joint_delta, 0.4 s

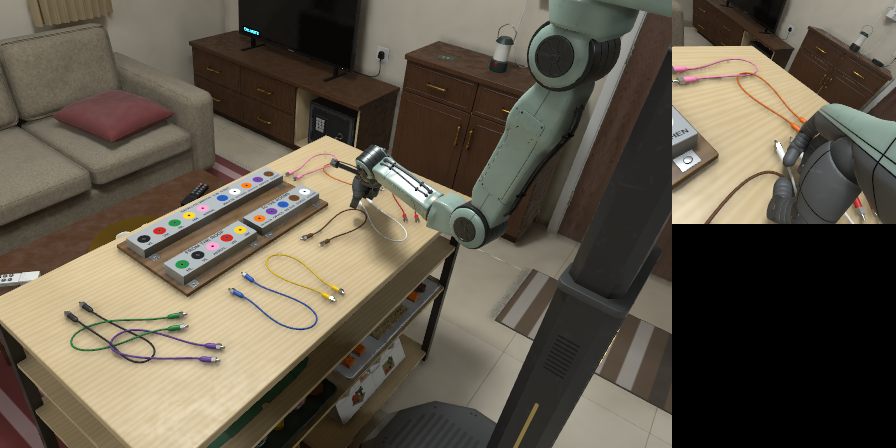R joints 10 6 89 -30 -68 68, 593 -171 44, 17 4 -98, 34 -94 2, 7, tips 22 38 128, 24 75 131, 8 52 89, -14 48 79. Torso joints 763. Base. Camera -179 964 931, 49 -65 -58, -76 -64 9

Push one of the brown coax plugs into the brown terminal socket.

R517454571655576336499t500501500i500500500m500500500r500500500 B500500500
